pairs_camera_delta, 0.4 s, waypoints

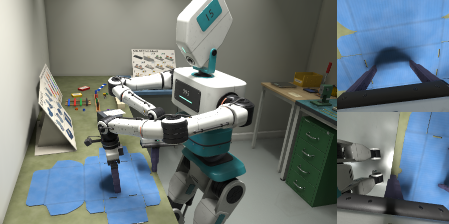R -64 258 1337, -5 95 32, -96 4 -28, 0. L -219 287 1229, 5 92 39, -27 -37 89, 120. Base. Camera 1564, 6 -93 -36

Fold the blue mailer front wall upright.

R: position x=-14 y=+2 z=-4 rotation rx=+0.0 ry=+0.1 rz=+0.0 grip=+1 | L: position x=+1 y=+13 z=+6 rotation rx=+0.4 ry=+0.3 rz=-0.8 grip=+1 | base forward=+0 left=+0 turn_left=+0.0
